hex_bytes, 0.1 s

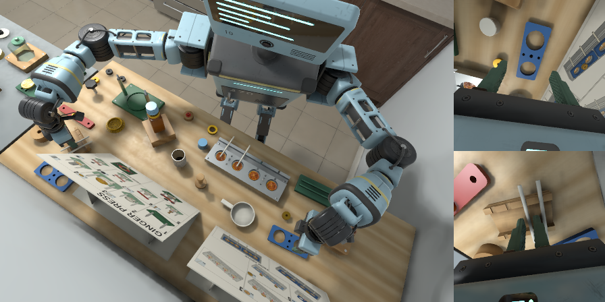R -518 850 431, 0 100 0, 61 0 -79, 15. L 294 783 93, 0 100 0, -43 0 -91, 76. Base. Camera 888, 7 89 44, 100 -8 0

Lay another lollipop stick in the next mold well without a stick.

800800800800800800DD48008008008008008004FD800800800
